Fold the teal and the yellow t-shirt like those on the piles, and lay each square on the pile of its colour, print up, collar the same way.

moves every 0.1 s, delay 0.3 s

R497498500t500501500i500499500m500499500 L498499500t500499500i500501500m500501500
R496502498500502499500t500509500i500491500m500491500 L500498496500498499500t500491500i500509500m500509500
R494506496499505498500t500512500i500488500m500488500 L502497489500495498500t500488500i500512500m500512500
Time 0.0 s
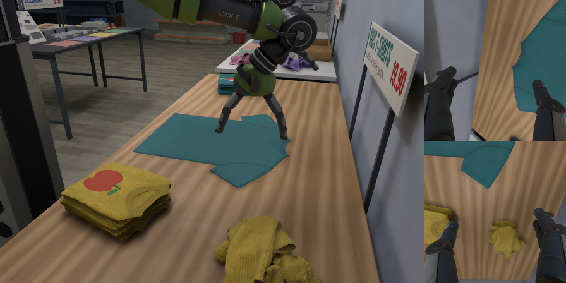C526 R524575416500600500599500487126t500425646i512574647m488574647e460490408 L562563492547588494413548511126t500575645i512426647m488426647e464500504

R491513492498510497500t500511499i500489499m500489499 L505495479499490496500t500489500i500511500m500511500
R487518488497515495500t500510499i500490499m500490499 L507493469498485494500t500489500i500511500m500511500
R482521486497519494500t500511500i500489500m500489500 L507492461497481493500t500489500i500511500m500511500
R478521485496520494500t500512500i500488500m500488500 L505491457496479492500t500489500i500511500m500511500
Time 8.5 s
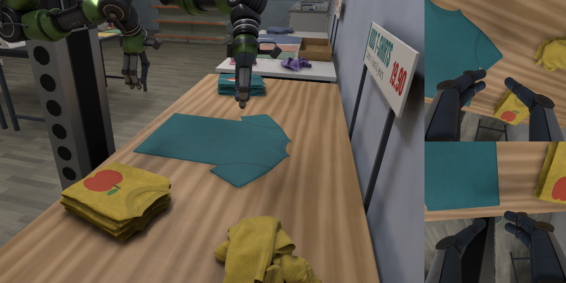C526 R446568480500600500474500404032t500475646i512523646m488523646e360527490 L520565438500600501494501400032t500525646i512476647m488476647e471504525

R499526501e501528500 L499526501e500527500
R499527501e501528500 L499527501e500527500
R499527501e501528500 L500527502e501527500
R499527501e501528500 L500526502e501527500
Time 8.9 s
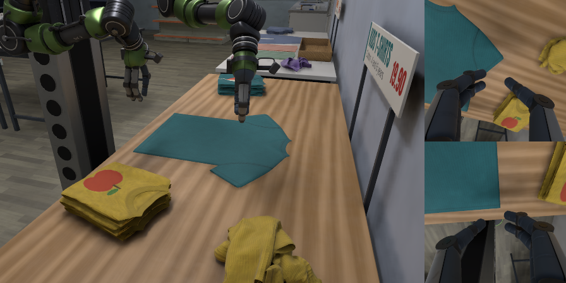C526 R446577480500600500474500404032t500475646i512523646m488523646e360536490 L520574437500600501494501400032t500525646i512476647m488476647e471513525

R499527501e501528500 L499526502e501527500
R500527501e501528500 L499526501e500527500
R500527501e501528499 L499527501e500527500
R500526501e501528499 L499526501e500527499
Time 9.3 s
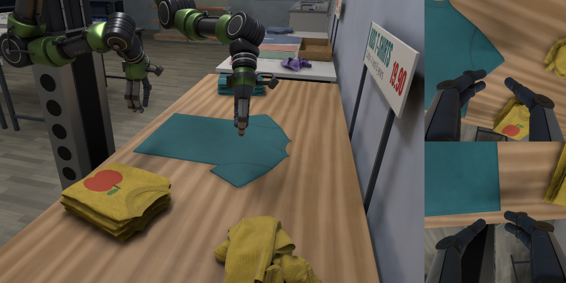C526 R446586480500600500474500404032t500475646i512523646m488523646e360545490 L520583438500600500494500400032t500525646i512476647m488476647e471522525

R499526502e501528500 L499526501e501527500
R499526502e500528500 L499526501e500527500
R499526501e500528500 L499526501e501527500
R499527501e501528500 L499526501e501527500
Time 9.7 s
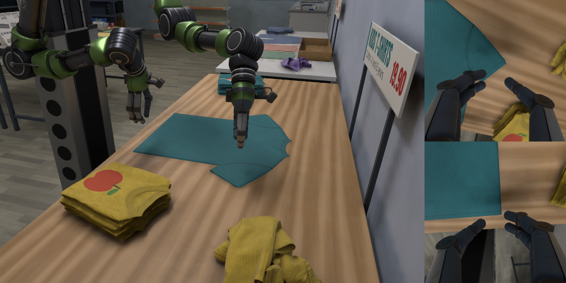C526 R446595480500600500474500404032t500475646i512523646m488523646e360554490 L520592437500600500494500400032t500525646i512476647m488476647e471531525

R499526501e501528500 L500525501e501527500
R500522501e502529499 L500521501e500528500
R500516501e502524499 L500515501e500522500
L499508502
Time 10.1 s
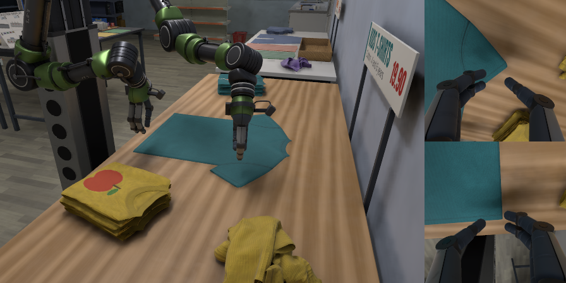C526 R446604480500600500474500404032t500475646i512523646m488523646e360563490 L520601437500600500494500400032t500525646i512476647m488476647e471540525

L499503502
R499501501
hold
hold
